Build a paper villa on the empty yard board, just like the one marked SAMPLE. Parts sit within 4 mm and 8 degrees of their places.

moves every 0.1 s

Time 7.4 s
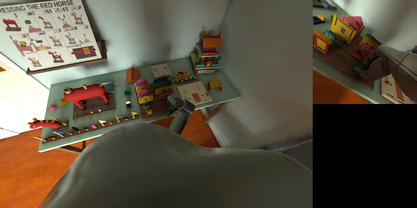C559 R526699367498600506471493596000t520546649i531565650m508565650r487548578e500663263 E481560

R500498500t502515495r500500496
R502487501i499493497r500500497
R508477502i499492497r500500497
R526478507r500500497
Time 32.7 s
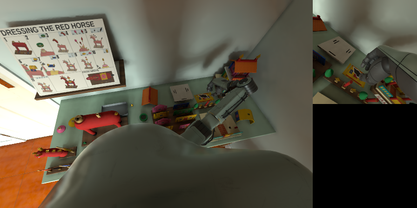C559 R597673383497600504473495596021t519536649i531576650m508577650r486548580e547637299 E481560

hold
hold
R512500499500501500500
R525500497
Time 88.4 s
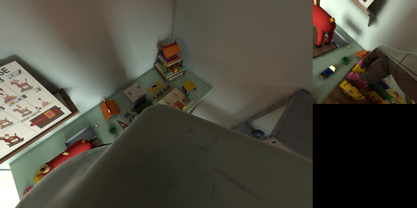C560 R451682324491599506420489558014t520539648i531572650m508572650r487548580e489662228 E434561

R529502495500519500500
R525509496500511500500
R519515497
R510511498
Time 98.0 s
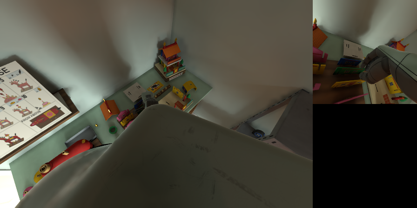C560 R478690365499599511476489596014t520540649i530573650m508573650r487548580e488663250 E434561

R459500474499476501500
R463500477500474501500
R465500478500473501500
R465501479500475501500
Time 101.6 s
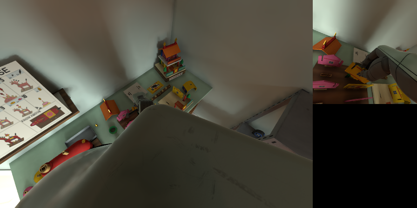C560 R470680358496600509471490595000t520547648i531565649m508565650r487551568e488663248 E434561

R534499520500529499500
R539499522500528499500
R543499524500528499500
R541500523499528499500
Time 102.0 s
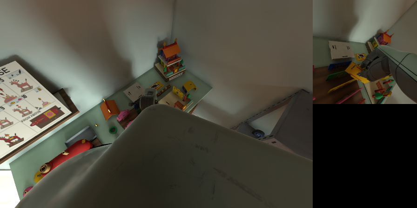C560 R488679367500600509513491599000t520547648i531565649m508565650r487551567e488663254 E434561

R535500520499528499500
R530501518500529499500
R527502515500529499500
R525503514499529499500
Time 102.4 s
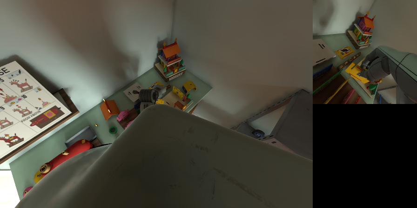C560 R499680374502600507549493587000t520547648i531565649m508565650r487551567e488662264 E434561

R527505516499527499500
R534510520500518498500
R539517522500509499500
R537527520500504499500
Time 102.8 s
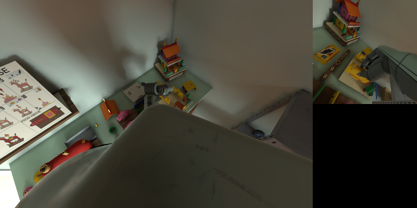C560 R515686383504600505572493570000t520547648i531565649m508565650r487551567e489660274 E434561

R529534515
R516533508
R506526503
R501514500
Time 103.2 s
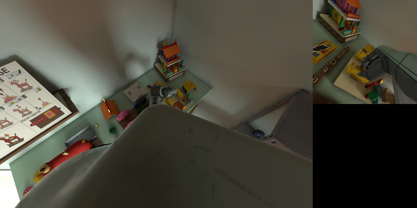C560 R522698387505600505572493569000t520547648i531565649m508565650r487551567e491659276 E434561

hold
hold
R501501500
R501502500500499501500
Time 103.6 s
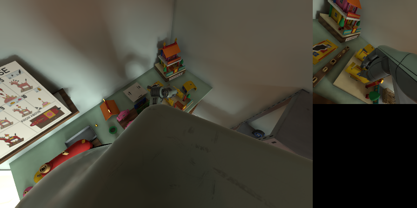C560 R522699387505600505572492569000t520547648i531565649m508565650r487551567e491660275 E434561

R502503499499498501500
R502504499
R501505500
R500505500
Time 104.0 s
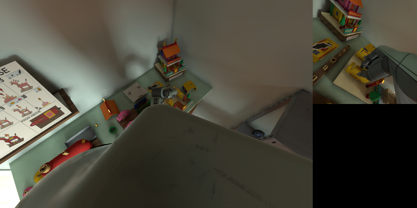C560 R522701386505600504571494571000t520547648i531565649m508565650r487551567e491660275 E434561

R500504500
R500504500
R500504500
R500505500
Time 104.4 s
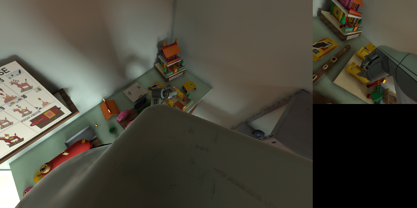C560 R522702387505600504571494571000t520547648i531565649m508565650r487551567e491660275 E434561

R499504500t502514495
hold
R500501500
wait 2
R500500499t501509497i499495498m500495498
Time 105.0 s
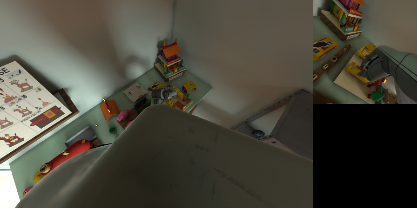C560 R522703387505600505571493571000t520547648i531565650m508565650r487551567e491660275 E434561

R500499499t500502500i500499500m500499500
R500499500t500499500i500501500m500501500
hold
Rt500500499i500501499m500501499
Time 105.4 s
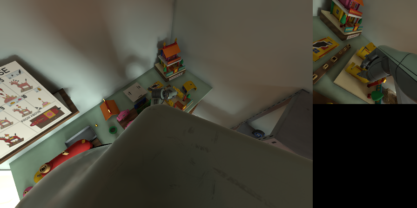C560 R522703386505600504571494571002t520545649i531567650m508566650r487551567e491660275 E434561

Rt500499500i500501500
Rt500497500i500504500m500504500
Rt500494500i500505500m500506500r500498505
Rt500495500i500504500r500499506
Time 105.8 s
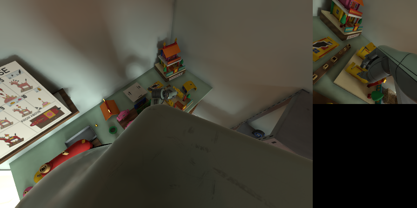C560 R522703386505600504571493571009t520542649i531570649m508570650r487551568e491660275 E434561

R500498500r500499508
R500488500r500499507
R498477499500499500500r500499506
R489475493500495500500r500499503
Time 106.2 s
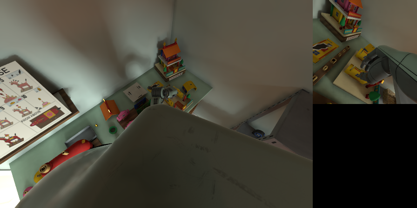C560 R522698386505600505570493571014t520539649i531572649m508573650r487549578e491660275 E434561

R480480488500489500500
R479488487500481500500r500500501
R482496488499474500500
R482499489500471500500
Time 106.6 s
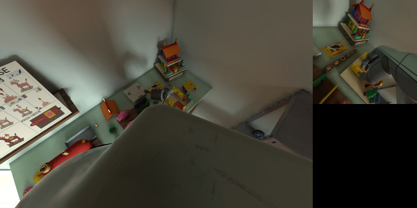C560 R514692381504600506549493587014t520539649i531572649m508573650r487549580e490662268 E434561

R481500488500471501500
R478501486500472501500
R476501485500472501500
R476502485500471501500
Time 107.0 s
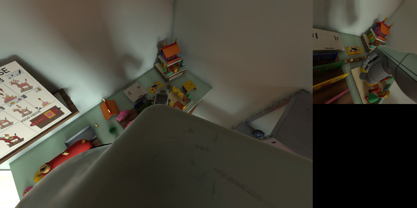C560 R504692375501600507508493599014t520539649i531572649m508573650r487549580e490663260 E434561

R476502486500471501500
R479502488500471501500
R483502489500471501500
R485502491499472501500
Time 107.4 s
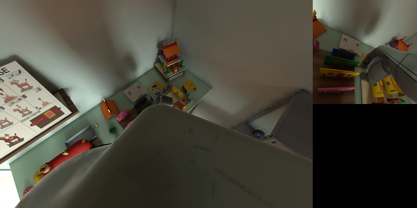C560 R495693370499600507469493595014t520539649i531572649m508573650r487549580e491663259 E434561

R485502492499472501500
R482503489500475501500
R479506487500481501500
R481513488499489500500
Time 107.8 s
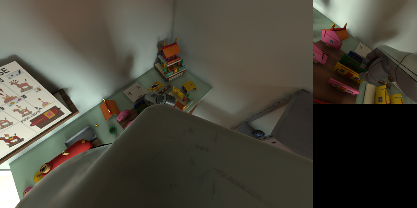C560 R486694365495600506433492574014t520539649i531572649m508573650r487549580e491662262 E434561

R486516492
R492511496
hold
hold
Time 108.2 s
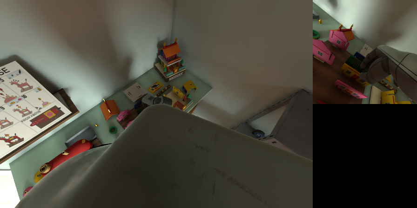C560 R483699363496600505431493572014t520539649i531572649m508573650r487549580e491663260 E434561

hold
R500508500500501501500
R500517500t500501500m500499500
R500520499t500505500i500496500m500496500
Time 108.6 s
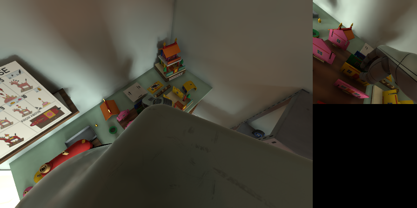C560 R483702363495600505431493572014t520539649i531572649m508573650r487549580e490663259 E434561

R500517500m500496500
R500510500t500504500i500496500m500495500
Rt500504500i500496500m500495500
Rt499504500i500496500m500495500
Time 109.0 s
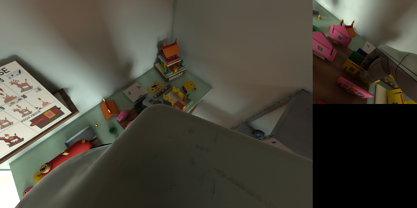C560 R483707363495600505431493572003t520545649i531567650m508567650r487549580e490663258 E434561

Rt499504500i500496500m500495500
Rt500501500i499500500m500499500
Rt501507497i499498499m500497498r500500498
R500498500t501513495i498496498m499495497r500500496
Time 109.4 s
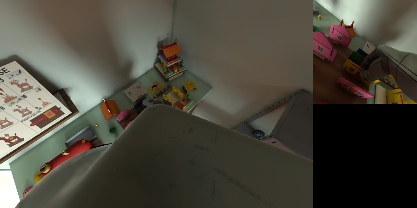C560 R483707363495600505431492572001t520546649i531566650m508565650r487549579e490663258 E434561

R500487500t501516494i499493497m499493496
R502474500t501514495r500500496
R507462503t502514495r500500497
R514455507r500500497
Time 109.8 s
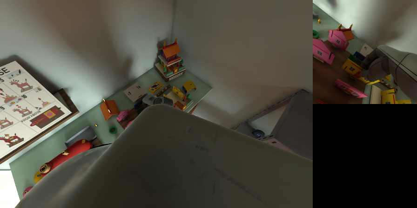C560 R484697363495600506432492572000t520547648i531565649m508565650r487549574e491663261 E434561

R525458512i498494498r500501497
R535465516
R542474519t501514495r500501497
R546482521
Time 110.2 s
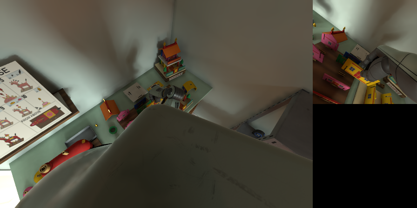C560 R498681370494600506432492572000t520547648i530566650m508565650r487550571e498660274 E434561

R548490521r500501497
R549494522
R549497522500500500500
R549498522
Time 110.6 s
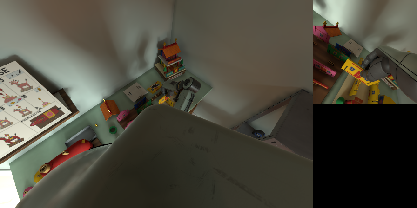C560 R519678379494600505431492572000t520547648i530566650m508565650r487551568e509653287 E434561

R549500521
R546502520
R534508515
R520512509
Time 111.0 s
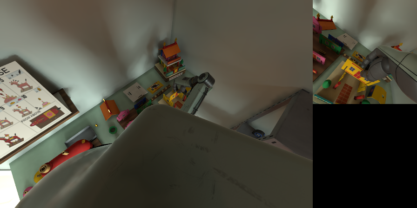C560 R537679387493600505431492572000t520547648i530566650m508565650r487551568e520645297 E434561

R508509504
hold
hold
hold
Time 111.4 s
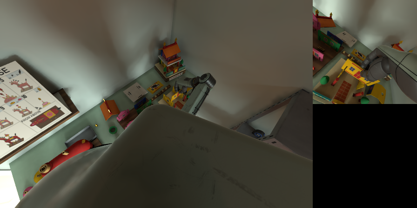C560 R541682389494600505431492572000t520547648i530566650m508565650r487551568e522644298 E434561

R500501500
R500502500500498500500
R499503501500496501500
R499504501500497501500
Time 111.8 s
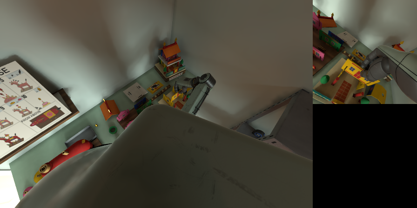C560 R540683389493600505429492570000t520547648i530566650m508565650r487551568e522643298 E434561

R499505500
R500505500
R500505500
R500505500
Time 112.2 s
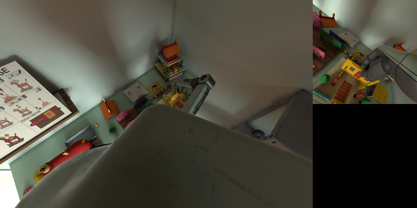C560 R540685389493600505429491570000t520547648i530566650m508565650r487551568e522643298 E434561

R500505500
R500505500
R500505500
R500505499
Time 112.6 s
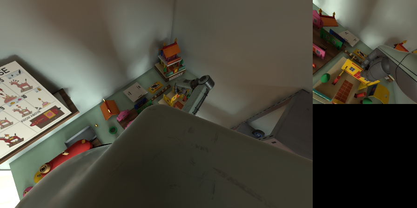C560 R540688389493600505429491570000t520547648i530566650m508565650r487551568e522643298 E434561

R500505500
R500505500
R499505500
R499505499
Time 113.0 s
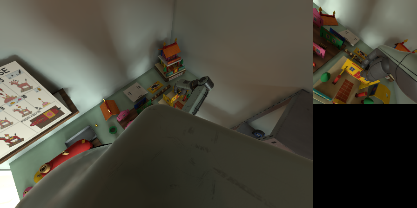C560 R540690389493600505429491570000t520547648i530566650m508565650r487551568e522643298 E434561

R500505500
R500505500
R500505500
R500505500
